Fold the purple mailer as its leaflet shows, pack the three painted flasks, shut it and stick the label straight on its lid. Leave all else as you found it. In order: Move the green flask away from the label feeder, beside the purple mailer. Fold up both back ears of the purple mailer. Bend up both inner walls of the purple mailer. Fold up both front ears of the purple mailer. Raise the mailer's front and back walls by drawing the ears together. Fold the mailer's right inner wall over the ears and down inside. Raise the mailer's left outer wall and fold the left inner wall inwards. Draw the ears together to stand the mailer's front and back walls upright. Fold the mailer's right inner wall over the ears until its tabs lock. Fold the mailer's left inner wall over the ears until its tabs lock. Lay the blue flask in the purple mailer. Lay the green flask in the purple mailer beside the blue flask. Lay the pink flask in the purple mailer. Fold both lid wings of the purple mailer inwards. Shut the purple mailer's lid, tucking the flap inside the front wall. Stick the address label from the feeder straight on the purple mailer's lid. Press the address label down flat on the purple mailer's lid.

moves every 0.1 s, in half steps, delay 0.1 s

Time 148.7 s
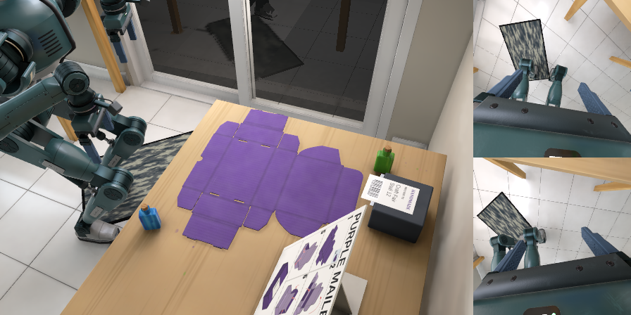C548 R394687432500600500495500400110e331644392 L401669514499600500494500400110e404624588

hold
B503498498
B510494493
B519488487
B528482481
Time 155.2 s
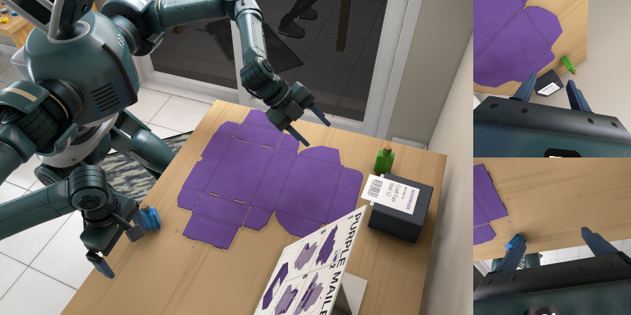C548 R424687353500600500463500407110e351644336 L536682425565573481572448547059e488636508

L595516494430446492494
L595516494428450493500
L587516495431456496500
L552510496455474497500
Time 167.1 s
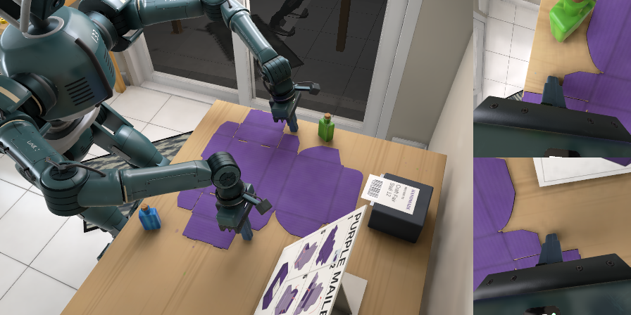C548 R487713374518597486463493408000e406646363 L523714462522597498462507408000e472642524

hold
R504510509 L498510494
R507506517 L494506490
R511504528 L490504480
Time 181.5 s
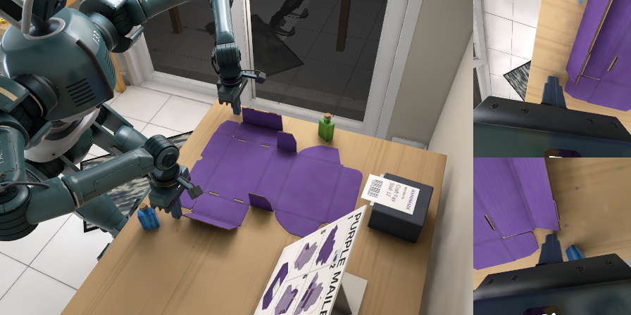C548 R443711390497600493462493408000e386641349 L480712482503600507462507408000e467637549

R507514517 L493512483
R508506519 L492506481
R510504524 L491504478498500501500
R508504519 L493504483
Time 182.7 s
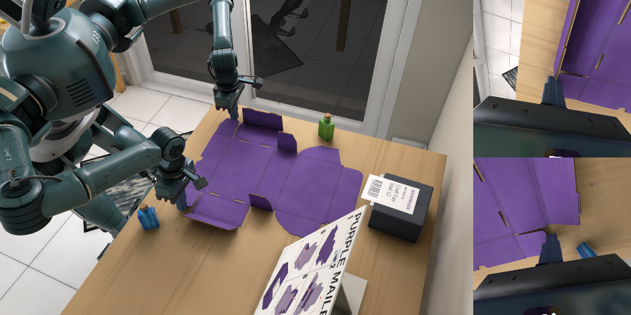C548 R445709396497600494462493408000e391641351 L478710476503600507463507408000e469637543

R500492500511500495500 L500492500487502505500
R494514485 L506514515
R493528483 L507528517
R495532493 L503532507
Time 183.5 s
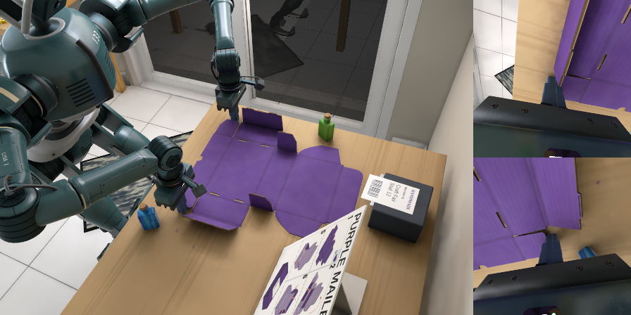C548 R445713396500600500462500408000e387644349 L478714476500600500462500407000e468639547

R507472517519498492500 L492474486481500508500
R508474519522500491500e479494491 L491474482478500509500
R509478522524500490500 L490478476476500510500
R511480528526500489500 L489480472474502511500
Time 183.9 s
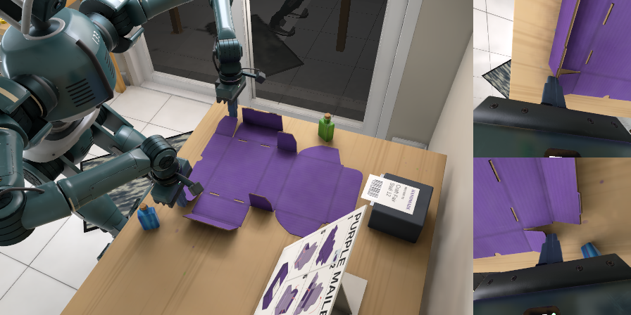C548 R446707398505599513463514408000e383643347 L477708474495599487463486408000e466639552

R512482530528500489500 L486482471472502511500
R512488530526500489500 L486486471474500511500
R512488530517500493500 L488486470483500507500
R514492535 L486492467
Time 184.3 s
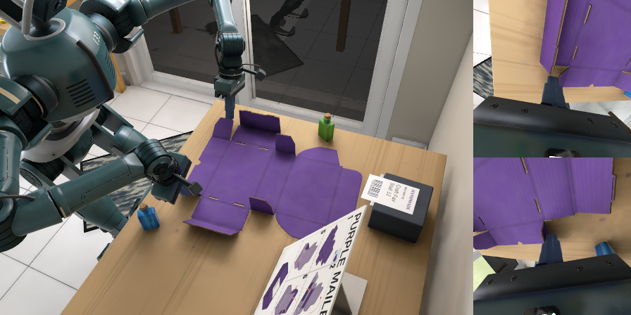C548 R448704404512594531464533413000e379645345 L474704468488594469464467413000e464642557

R518500538498500501500 L484502461502500499500e516488459
R519508542493500503500 L483510457507500497500
R517514541491500504500 L483514459507500497500
R514518535490500502500 L485518463507500497500
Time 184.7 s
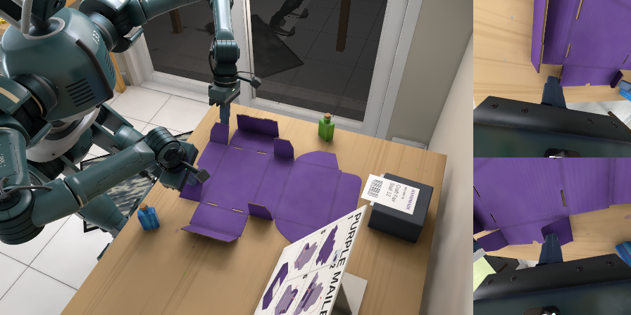C548 R452704412511595529464531412000e386645349 L471705460488595472464469412000e467640549

R512520530488500503500 L488522470511500495500
R509526522487502505500 L490526476515500494500
R508530514487502505500 L494532485515500494500
R504526509491500504500 L496526491509500494500
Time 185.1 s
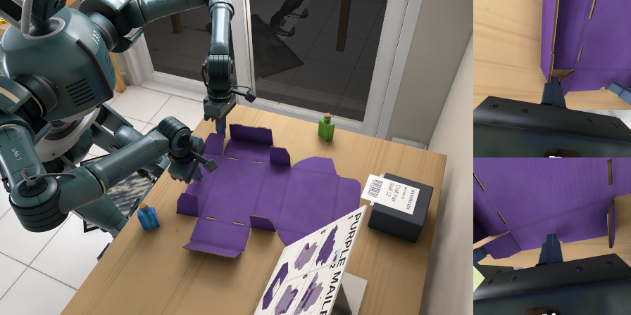C548 R455709418508598520463521410000e396645354 L469710454492598481463479410000e470640538

R502514504 L497516497504500498500
R500500500498500501500 L499500498
R500470500 L500470500
R501442502500500500518 L500442500
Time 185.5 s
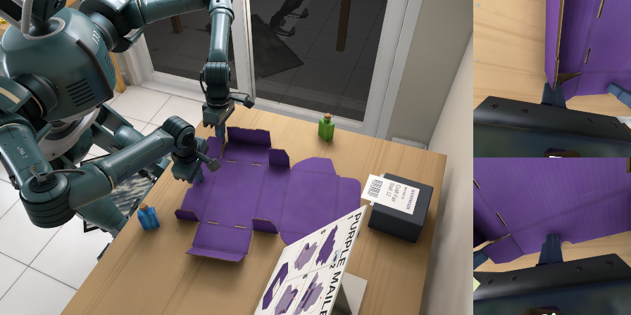C548 R455711419506598516462517409000e399645357 L468712453493598484463482409000e471640534

R500430500 L500430500
R509432496497498499540e500462504 L500432504e492462512
R548450491487492499540e530462531 L499456529501498497500
R589474485474486500540 L493482551501498493500
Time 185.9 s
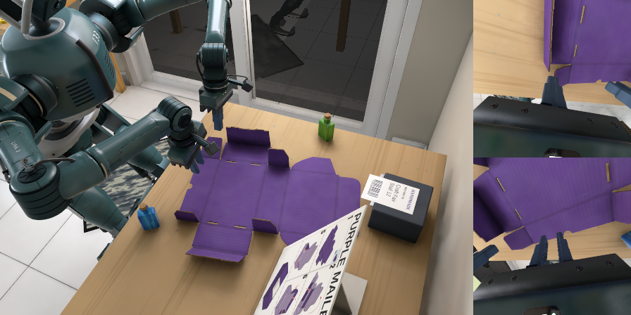C548 R457697418507599514464516408023e399638357 L468698454494598483463482409000e470634536

R608500488470482501540 L480496551504498483500
R604522494474480500540 L465500540505498470500
R587552508485480500540 L457510526505498465500
R568576520493482499540 L460526518503498466500
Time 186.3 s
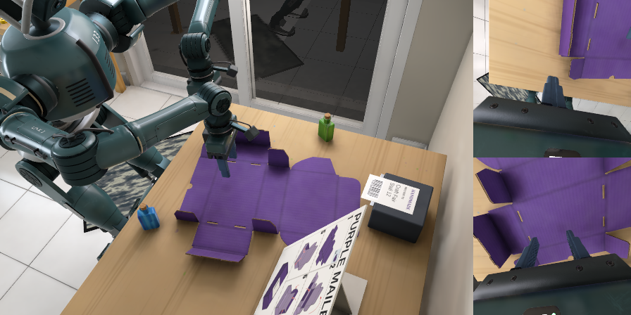C548 R479698417506600497477498403059e413636373 L462697464510599486462491408000e467629544

R542574518497488499532 L476544510502498480500
R521558513 L488552503501500493500
R509546507 L498536501
R503538501 L500512500500500500500
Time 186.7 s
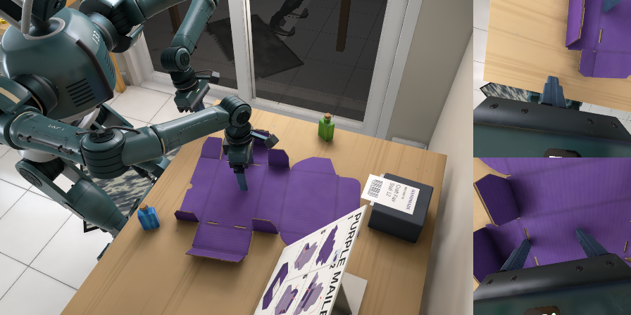C548 R487712421506600496484497401095e420645383 L457706466523597488462498408000e468630539

R499532498
hold
hold
L502502499
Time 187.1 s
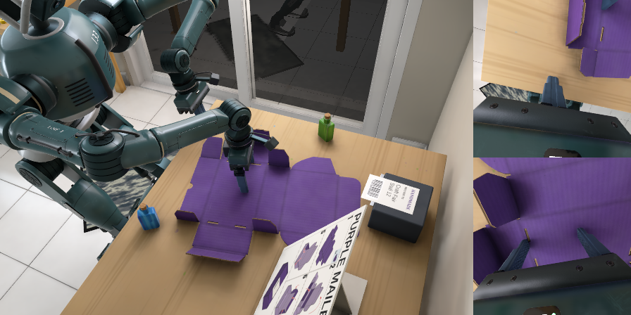C548 R487712421507600499484500401095e420646383 L457706466523597488462498407000e468631539

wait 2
L504502500
L506502500
hold
L504502498
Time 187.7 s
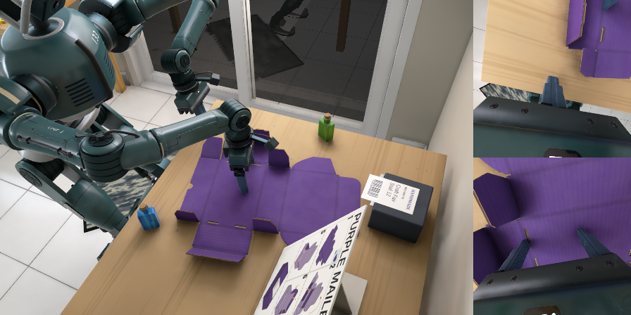C548 R487712421507600499484500401095e420646382 L458707466523597488462498407000e469631539

hold
hold
R499522498491500504500 L513502512498500496500
R500516500491502506500 L524502527495498493500
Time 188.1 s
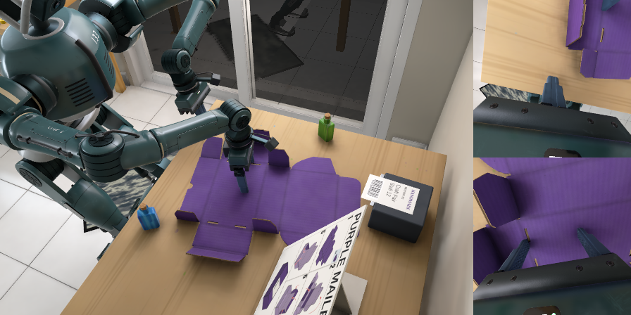C548 R487712421507600499484500401095e420646382 L458707466524596488462498407000e469631539

R501516508492504507500 L529500534493498492500
R506516519492506507500 L528500532493500492500
R509518533494510507500 L527502530493500492500e483502548
R511518543496512506500 L528502532492498490500
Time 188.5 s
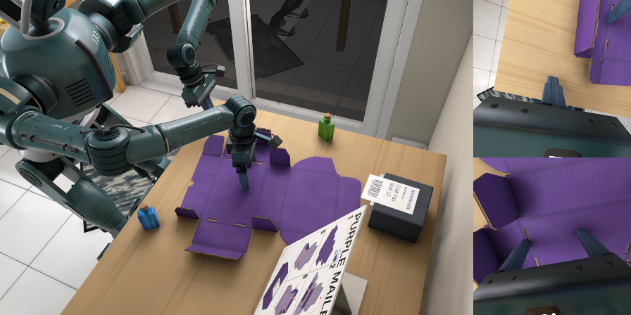C548 R488712423502600497482498402095e422646387 L464707473529594483463495407000e466633549

R513518549495514504500 L528500532492498490500
R514518550494514502500 L529502529494498491500
R512518545496512502500 L534504519494498490500
R508518536496510502500 L535508507490500487500
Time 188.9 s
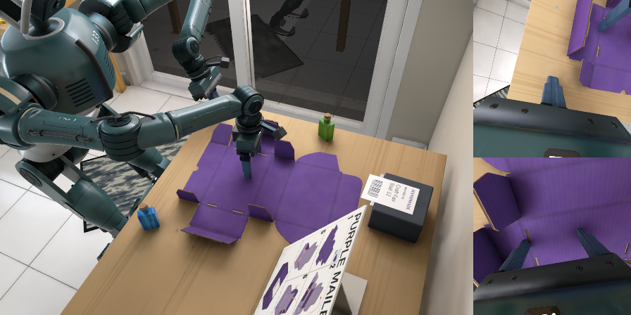C548 R491712433499600497472497404095e426648397 L470707479537591479463493407000e462634560

R503522523 L532510493491500484500
R500526511 L527510481494498485500
R498528505 L517508482496500491500
hold
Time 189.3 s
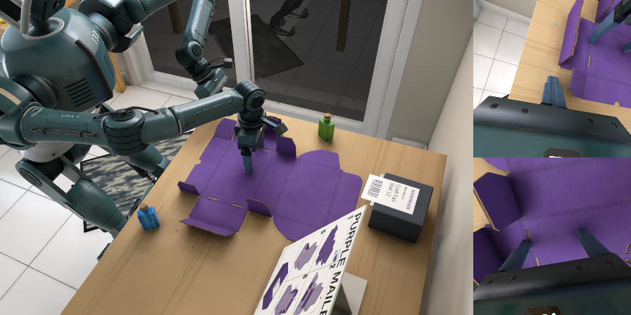C548 R492712436500600497469497405094e427648402 L476709477546585474463492407000e462638561

hold
hold
hold
L497494477484500509500
L490488454469502515500
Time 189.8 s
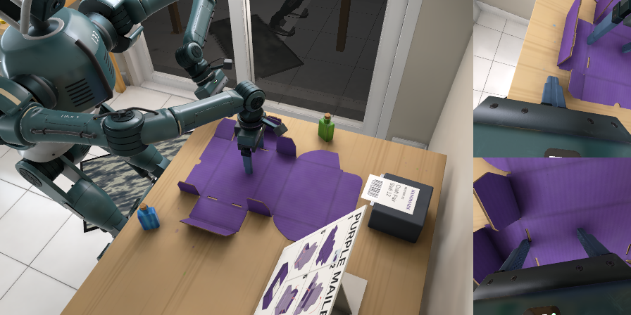C548 R492712436500600498469498405094e427648401 L476709476546584472462490408000e462638561

L486484450467502514500
L484480455472502511500
L487480462484502509500e505492491
L490484470
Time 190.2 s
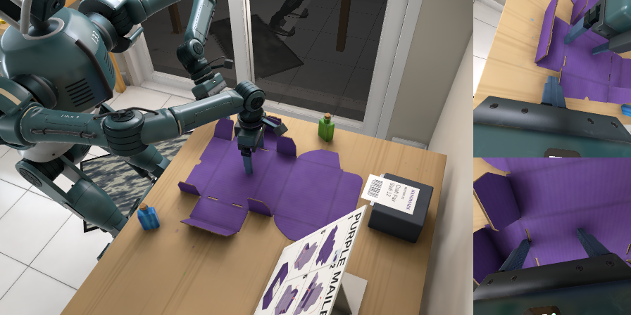C548 R492712436500600498469498405094e427648401 L472704466538580454464467413000e461640563

L488494466502500499500
L485508459507500495500
L485516459509500496500
L486520465507500497500
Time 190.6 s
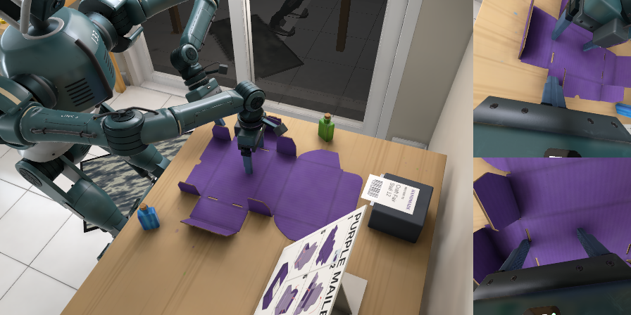C548 R492712436500600498469498405094e427648401 L469704458539581456463470412000e466638553

L489524472511500495500
L493528477515500494500
L496530484514500497500
L498528490510500498500
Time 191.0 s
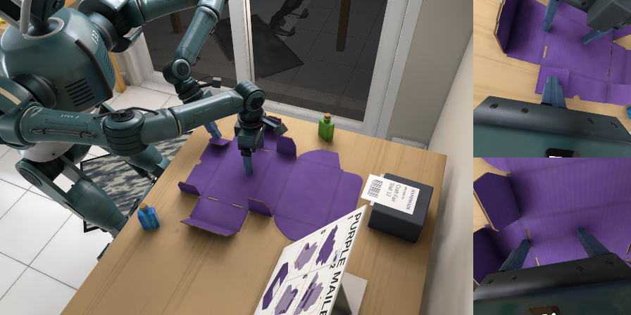C548 R492712436500600498469498405094e427648401 L467709452543583463462480410000e470639539

L500522496
L502516499
hold
hold
R498506505
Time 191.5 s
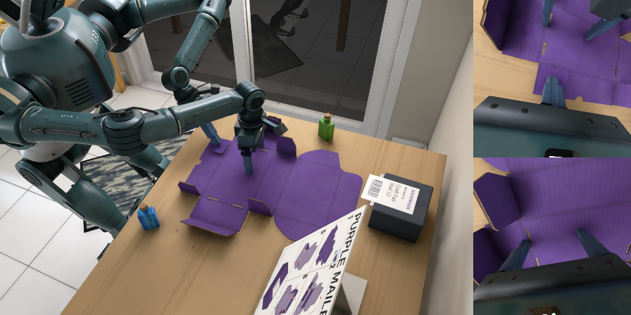C548 R492712436500600498469498405094e427648401 L466711451544583466462483409000e471641534

R496482502
R490448485496500502500
R479424459500502500460
R463434442506504498460
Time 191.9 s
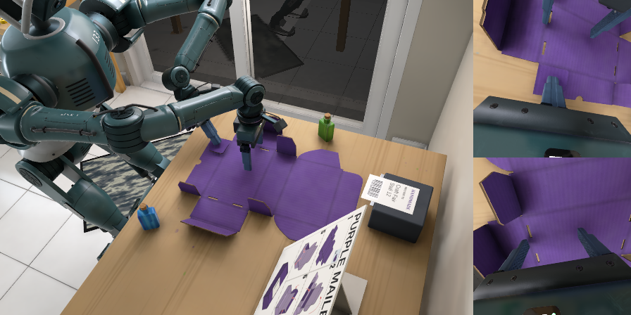C548 R491707435499600496469496405096e427645400 L466711451543583465462482409000e471641534

R451454432510504498460
R444470426512506497460
R439480425514506497460e434484397
R435484425516506496460 Le500496494
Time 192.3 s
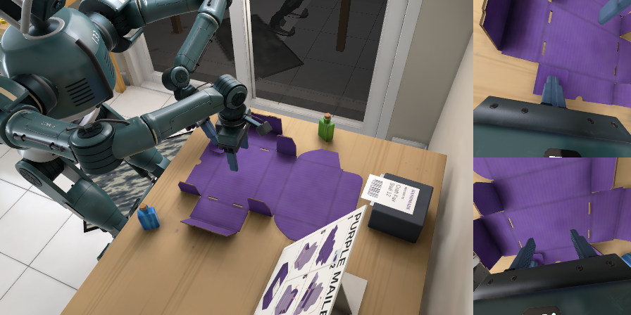C548 R481695421502600502466503406065e417638378 L466711451543583466462482409000e471641534

R434486428517504495460
R428492439519504494460
R421500448522502495462
R415506457523500493500
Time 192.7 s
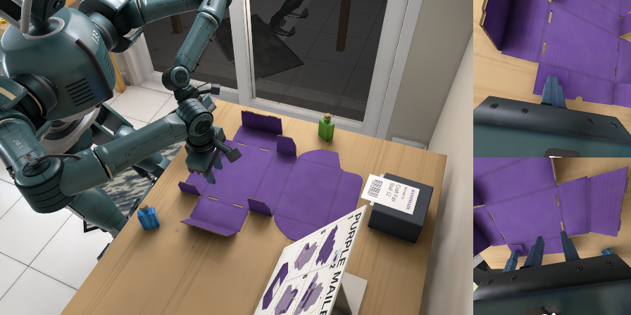C548 R466692405507599515463516408029e398638357 L466711451543583466462482409000e471640534

R415518468523500493500
R434548486517500495500
R462570502510500498500
R491550525504500498500
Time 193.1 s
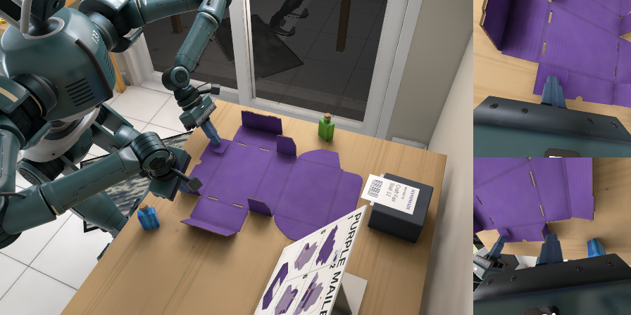C548 R449697398513595530464533412000e376644345 L466711451543583466462482409000e471640534

R513516542
R522504549496500502500
R521508546493500505500e552490522
R518514540493500503500e551490525
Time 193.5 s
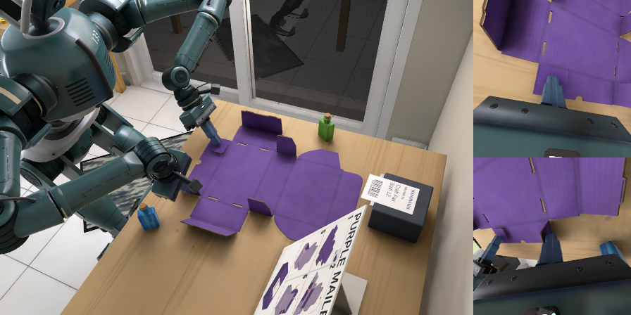C548 R449703406513594531464533413000e381647346 L466711451543583466462482409000e471640534

R515518533491500504500
R513522527489500505500
R511526521485500506500
R508528514487500505500
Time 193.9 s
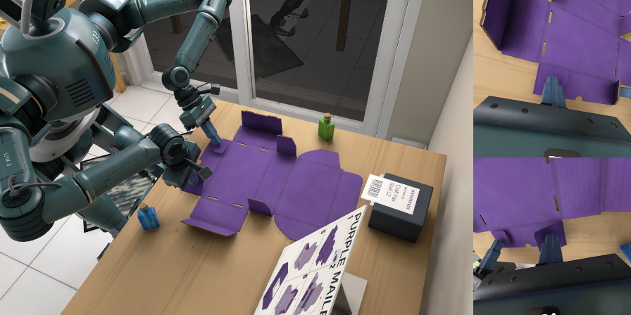C548 R453707414510597524463526410000e391646351 L466711451543583466462482409000e471640534

R505528511491500504500
R502518506
R501502502 L503504501502500504500
R501476502 L505478496508502514500
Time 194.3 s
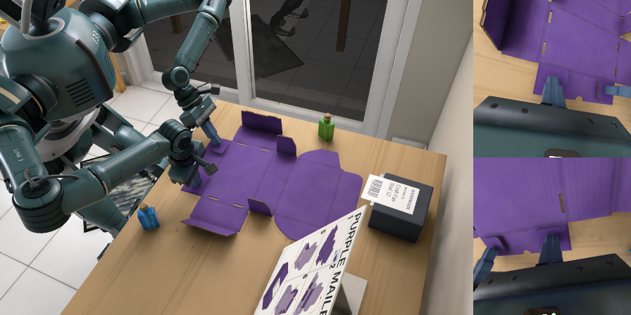C548 R454711416507598516463518409000e397646355 L466711451543583466462482409000e471640534

R501446502500500500518 L505446491512502525500
R502428499 L503428490511504528500
R508432499498500501540 L500432500511504526500
R548452491487494499540 L497456525507502517500
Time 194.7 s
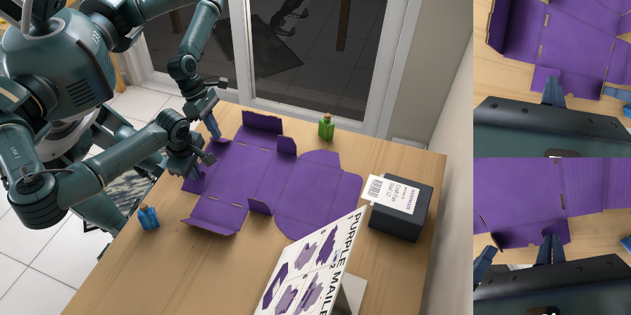C548 R454702416507598516463518409009e396642355 L467702450529591471463483409000e469632535

R591476485474486500540e565470560 L491482547504502505500
R607500487470482501540e577480577 L480498551511502500500
R604520494474480500540 L465506542517500500500
R587552508485478500540 L457518528521500498500
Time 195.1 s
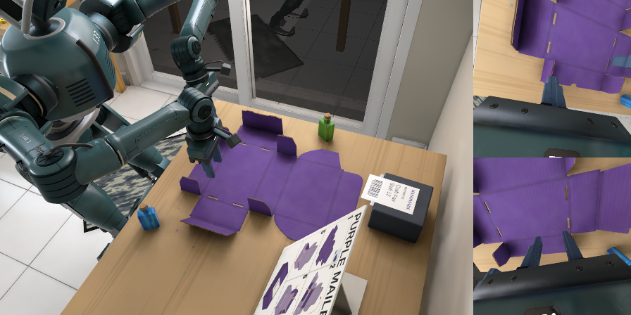C548 R470695414506600502471503404045e408636366 L465696458522594476462486408000e467628542

R568578520493480499540 L463532520519500499500
R542574518497488499533 L476546510513500499500
R520556511 L490552502
R509544505 L497534499e505510491
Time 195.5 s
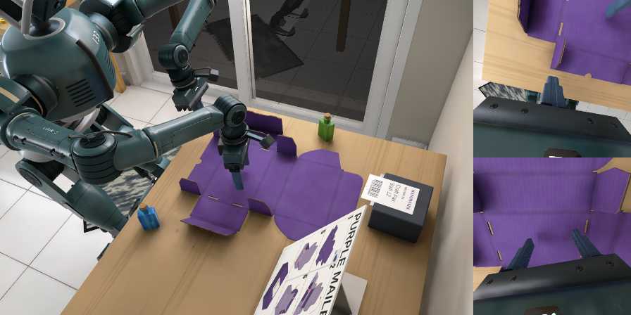C548 R485708417505600495484496401081e418644380 L457702462523597488462498407000e468628536

R502538504 L500512500
R498532501
R498532501
hold
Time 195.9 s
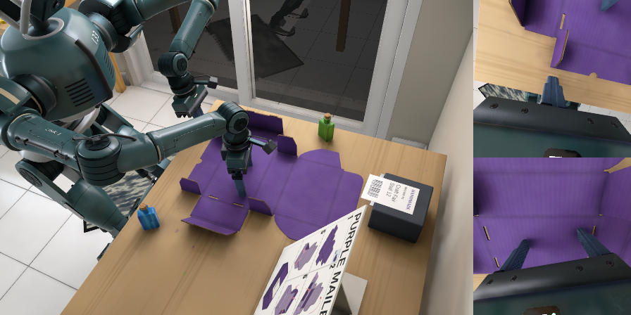C548 R486712418507600497484499401095e419646380 L456706462524597489462498407000e469630534

hold
L514510498
L527516498500502500500
L526516496
